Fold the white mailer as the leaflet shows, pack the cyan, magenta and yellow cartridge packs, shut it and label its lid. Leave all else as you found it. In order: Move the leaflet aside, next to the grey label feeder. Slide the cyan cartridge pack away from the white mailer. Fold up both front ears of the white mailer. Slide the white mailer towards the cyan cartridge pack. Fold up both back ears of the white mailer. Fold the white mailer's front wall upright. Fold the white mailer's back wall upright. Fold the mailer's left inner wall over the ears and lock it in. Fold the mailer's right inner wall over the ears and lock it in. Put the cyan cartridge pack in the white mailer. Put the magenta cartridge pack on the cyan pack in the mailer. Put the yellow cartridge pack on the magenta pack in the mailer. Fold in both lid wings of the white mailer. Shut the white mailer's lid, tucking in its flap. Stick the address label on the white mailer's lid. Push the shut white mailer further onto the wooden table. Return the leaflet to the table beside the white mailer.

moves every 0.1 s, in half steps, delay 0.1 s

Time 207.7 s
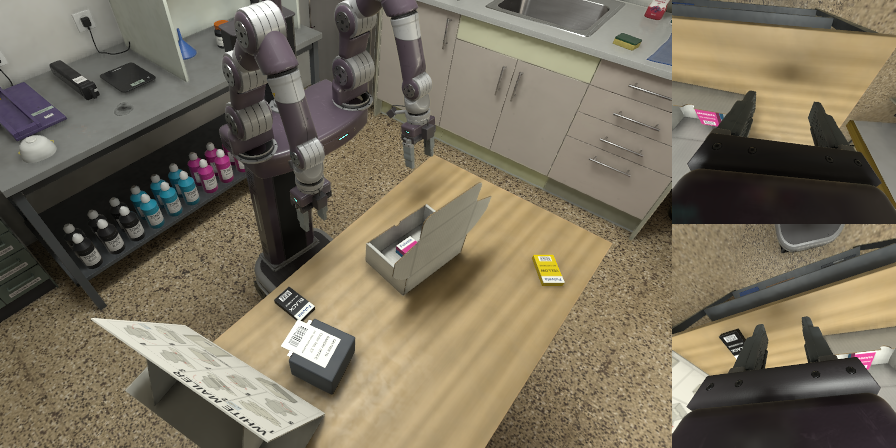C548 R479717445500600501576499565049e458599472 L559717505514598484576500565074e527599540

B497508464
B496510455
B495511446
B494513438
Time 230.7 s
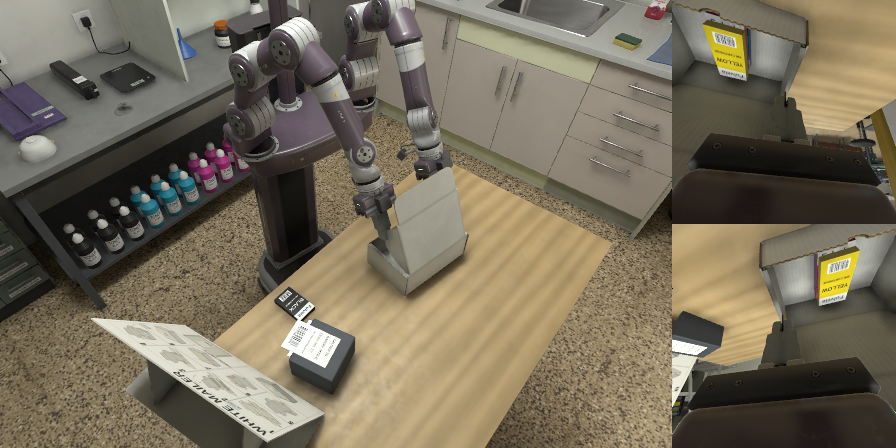C548 R526715428530588462581499559003e474609475 L567716460530588462575502566003e530610522

R483514505485490493500 L503512517491508484500
R487510502492494497500 L504508511496504491500
hold
hold
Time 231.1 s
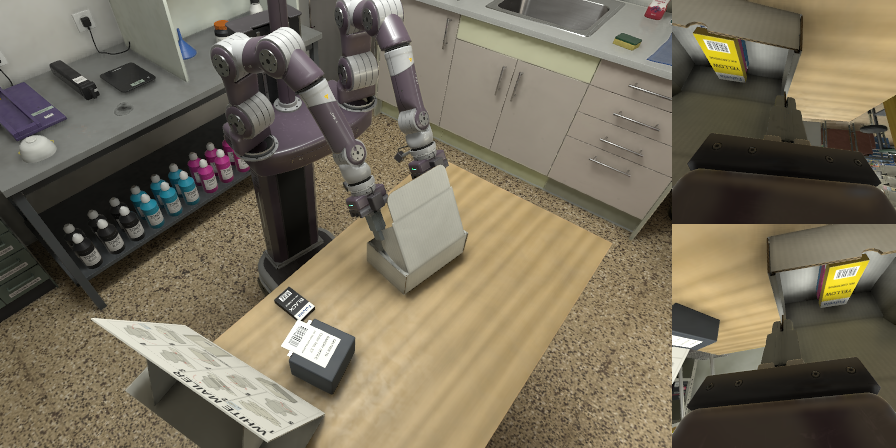C548 R524717430535583456576502564002e466618481 L567718463534583456580499560002e526619531

R494502497
L503498505498496500500
R498498502500500500500
hold
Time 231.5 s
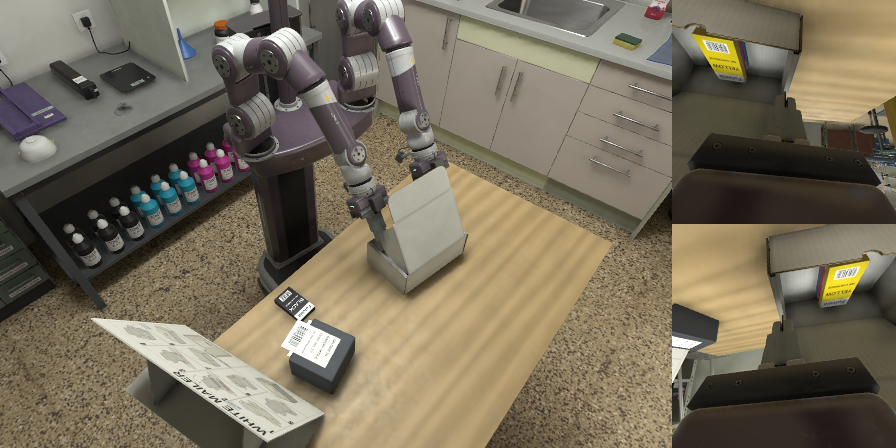C548 R524717429535583456576502565002e466617481 L567718463534583456580499560002e526619531

R498498502
hold
R500498502500500500500
hold
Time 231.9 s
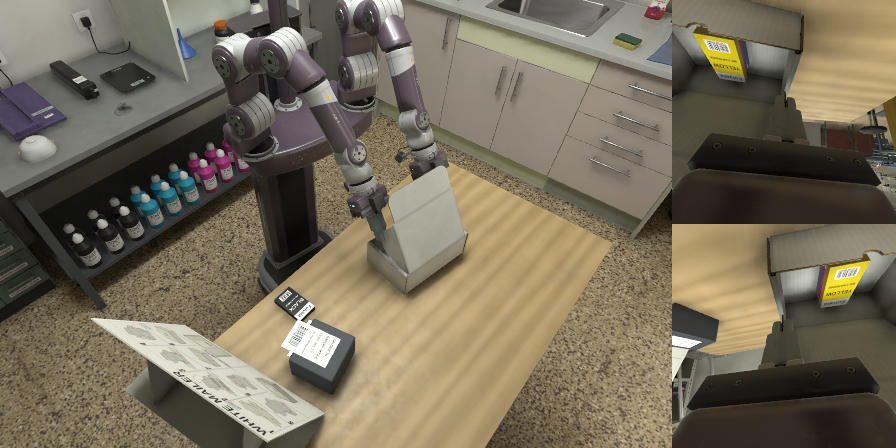C548 R524717430534583456576503565002e467617481 L567718463534583456579499561002e526619531

hold
hold
R498498502500500500500
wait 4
R498498502500500500522
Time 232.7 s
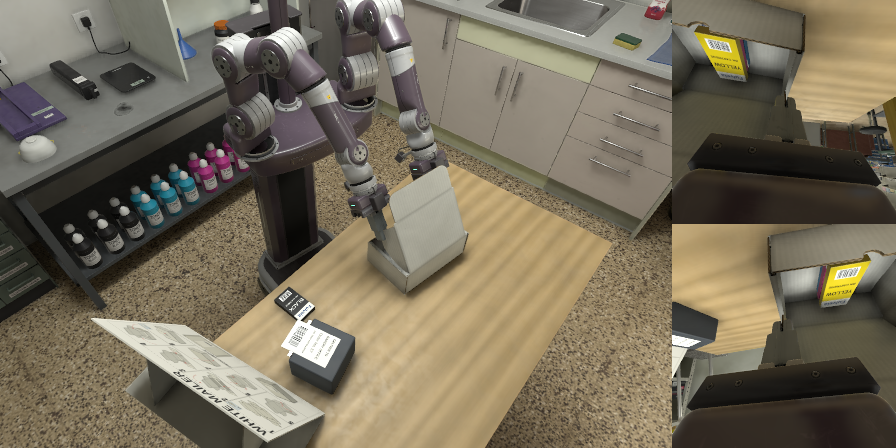C548 R525717430534583456576503565002e467617481 L567718463534583456579500561002e526619531

hold
hold
hold
R491486504503502496500
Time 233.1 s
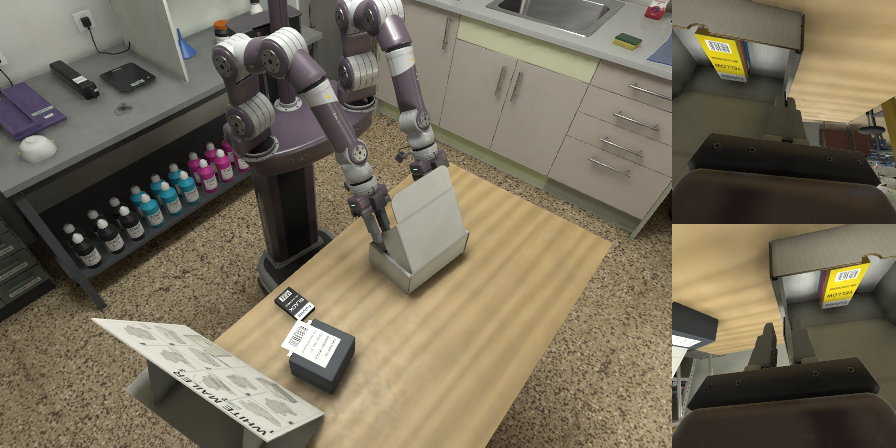C548 R525717430534583456576503565024e467617481 L567718463534583456579500562002e526619531

R477466512503504494500
R466458510506496491500
R456466498513484482500
R458476484512470478507
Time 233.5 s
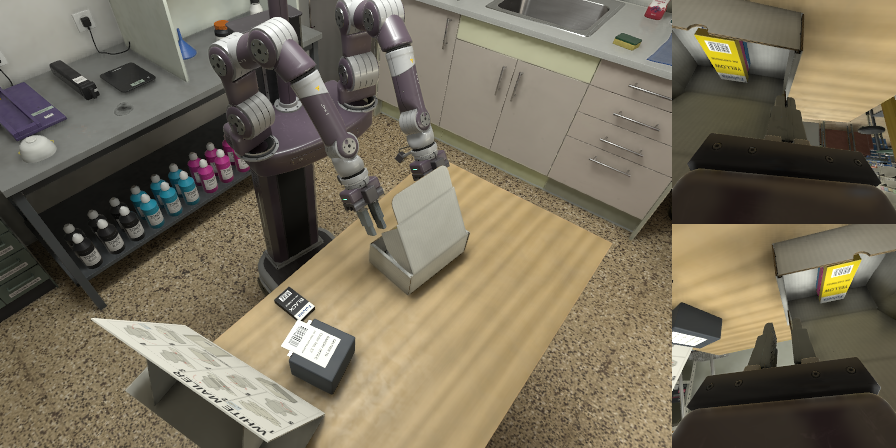C548 R520711431540583460575496566024e461613483 L567718463535583456579500562002e526619531

R471486479497456483500
R487496479479446490509e480514478
R499500484469442494500e495514471
R503502484467440494509e500514464
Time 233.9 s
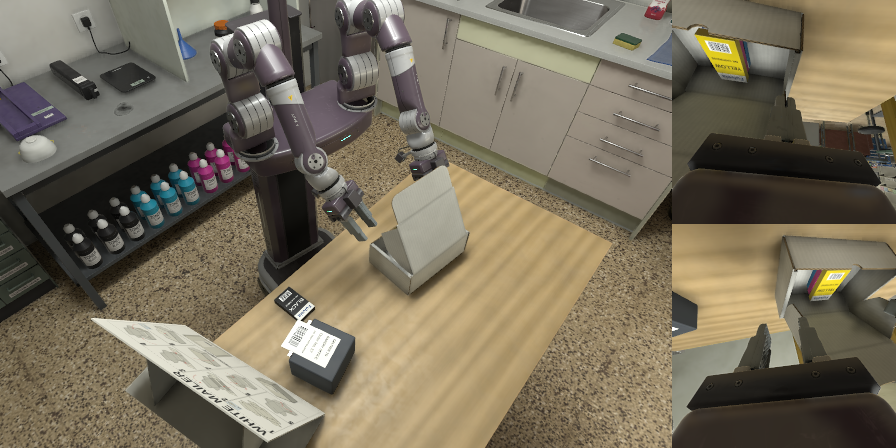C548 R515709427560576473548493588040e454612480 L567718463535583456579500562002e526619531

R505502485464440496500e501518462
R504502487464440496509e499520459
R502502488465440494500
R502504488465440494509
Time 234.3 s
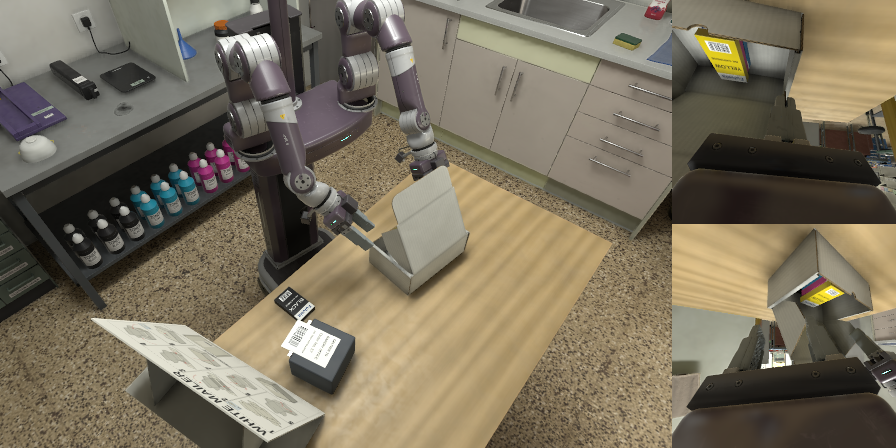C548 R516710424572568485505516599058e454615471 L567718463534583457579500562002e526619531

R500504488465440494500
R500504490464442496509
R500504490464442496500
R507510493470448495518
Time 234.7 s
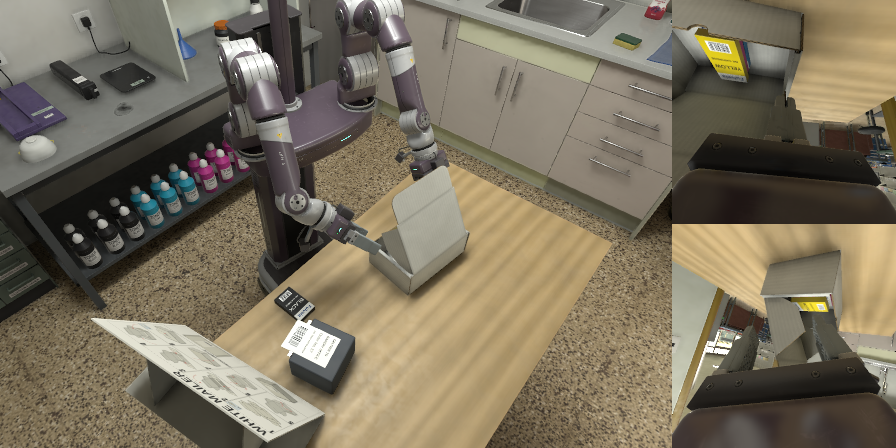C548 R517711421578563502465541584076e454621462 L567718463534583457579500562002e526619531

R519518497478462496500
R520518502486478498500
R512508502
hold
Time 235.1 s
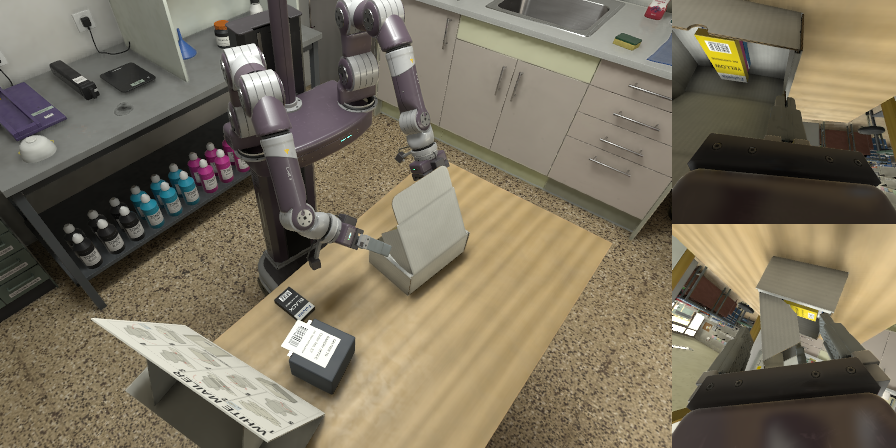C548 R520714420578562513447553566094e456627456 L567718463534583457579500562002e526618531

R499496504500500500500
hold
hold
R516500501502500500500
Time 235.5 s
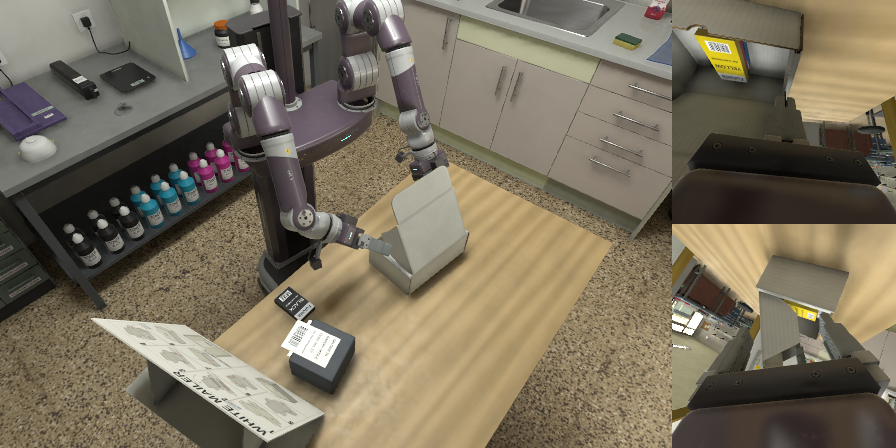C548 R520714420577562513447553566094e457627456 L567718463535583457579499562002e526619531

R532502504502500502500
R539504507502498502500
R538502513
R533500518502500500500
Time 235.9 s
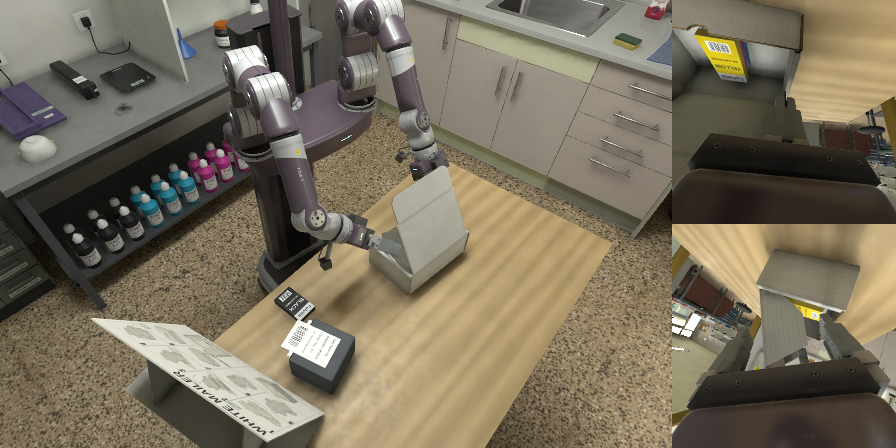C548 R527715421577563515445551566094e460628455 L567718463534583457579499562002e526619531

R528498523500502500497
R517498517500500500500
R504498509500500500493
R497500504
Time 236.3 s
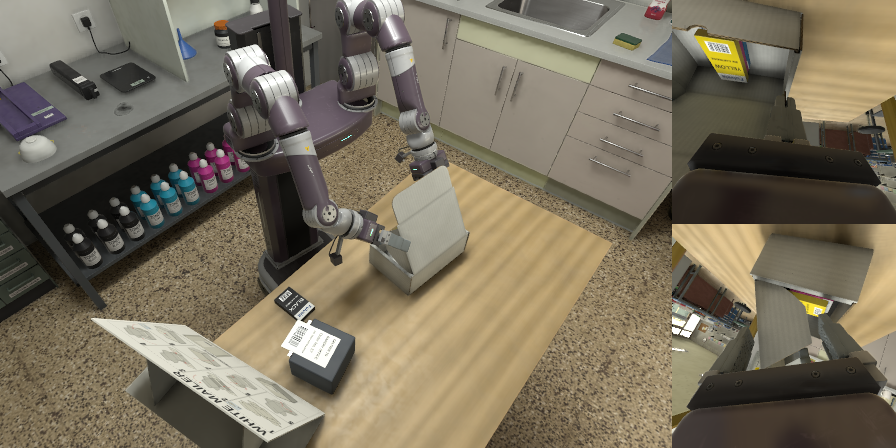C548 R532715425576563515445551566084e463629457 L567718463535583457579499562002e526619531

R495500503500500500493
hold
R497498504500500500493
hold
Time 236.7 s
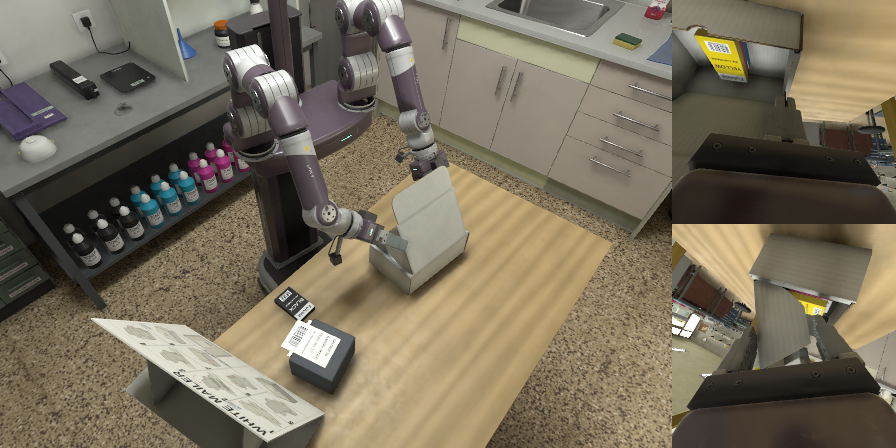C548 R531715425576563515445551566071e463628457 L567718463534583456579500561002e526619531

R499500504500500500493
hold
hold
L500496500500500498522
R500500502500500500493
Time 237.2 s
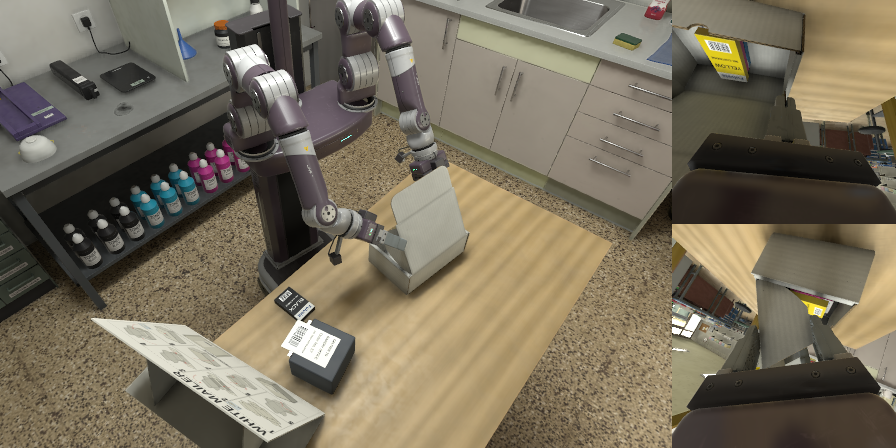C548 R531715425577563514446551567069e463628457 L567718463534583456579500561002e526619531

R500500502500498500504
hold
L494490509504500503500
L486472520510500510500
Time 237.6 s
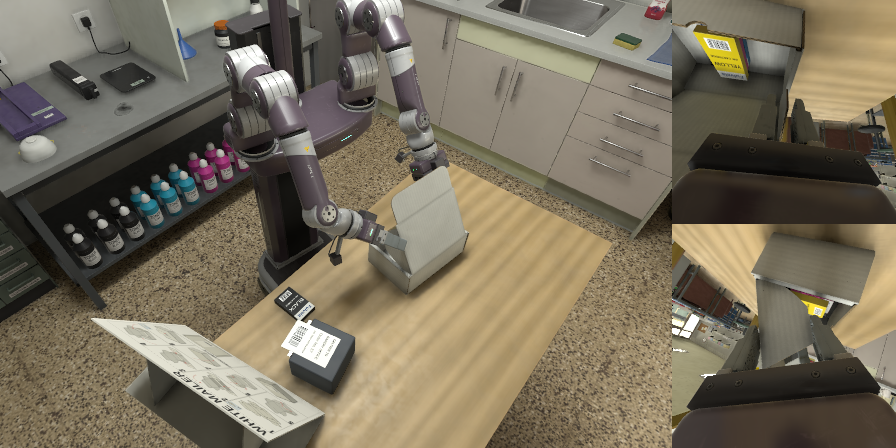C548 R531715425576563515445550567069e463629457 L567718463535583457579499561024e526619531

L483464527516500513500
L495472530516500513500
L507480528514500511500
L513486527514500511500
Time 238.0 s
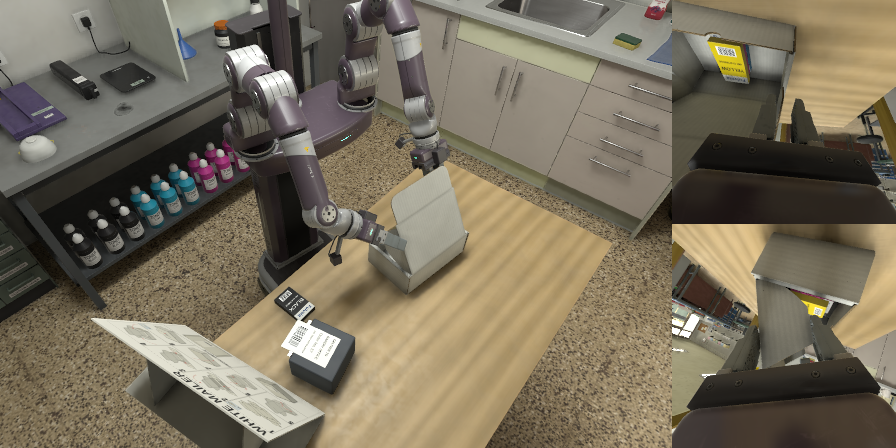C548 R531715425576563515445551567069e463629457 L566711468528590465579500561024e529605526

L513488529514500511500
L511488526512502512500
L513476517515518507500
L518466503517540497503
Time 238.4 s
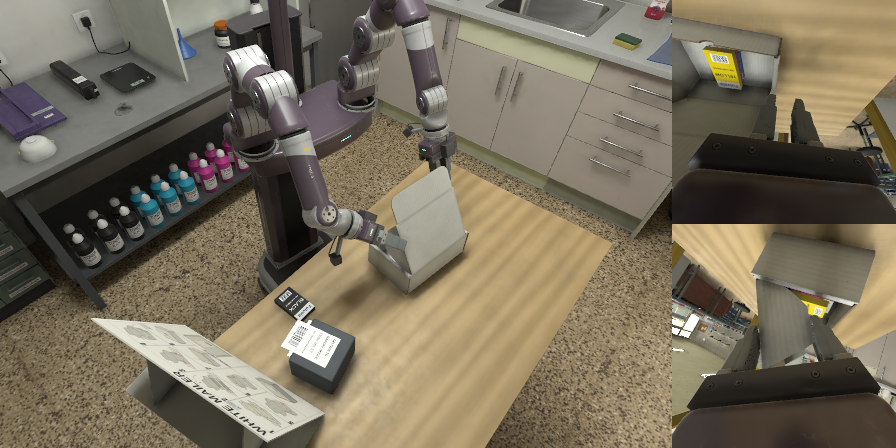C548 R531715425576563515445551566069e463629457 L569708473521594474580499560024e533600526

L518462489518558489500
L516462480517566485500
L512462476513570482500
L511462474513572482500
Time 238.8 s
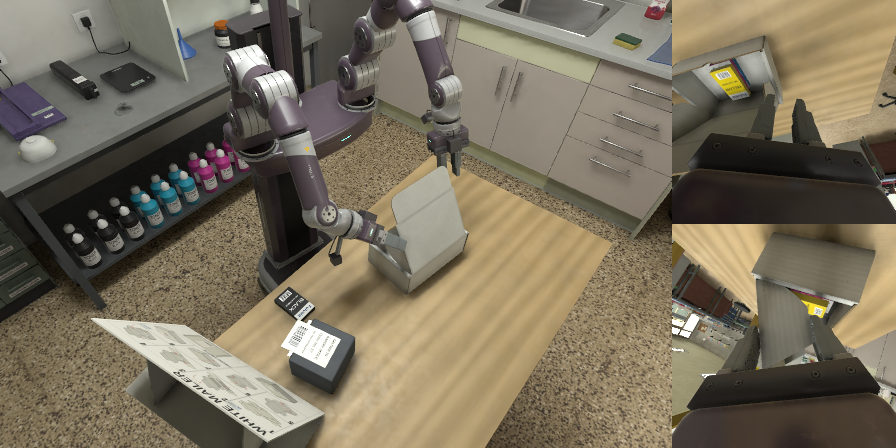C548 R531715425576563515445551566069e463629457 L573701470518596477597487521027e533599527

L511462474513570482500
L511462474513570482500
L511462474513570482503
L511462474513570484505
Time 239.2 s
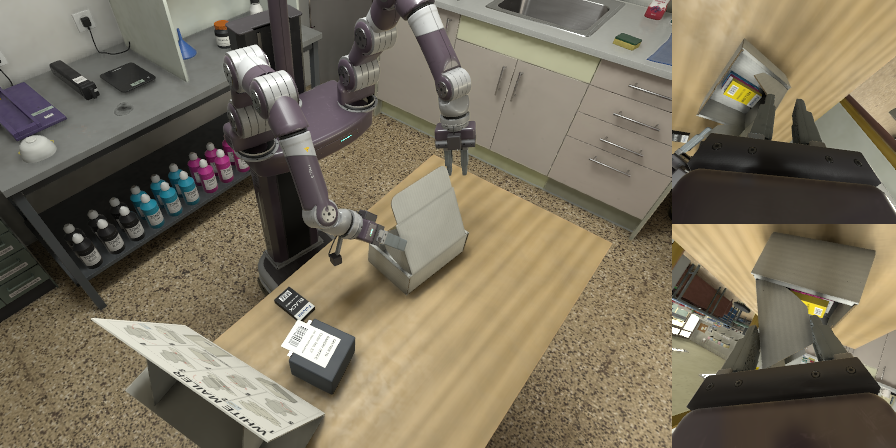C548 R531715425576563515445551566069e463629457 L576693464518596477591475468027e533599527

L505464472513568484500
L497468469511562484512
L477478461506542489500
L454490451501518494512
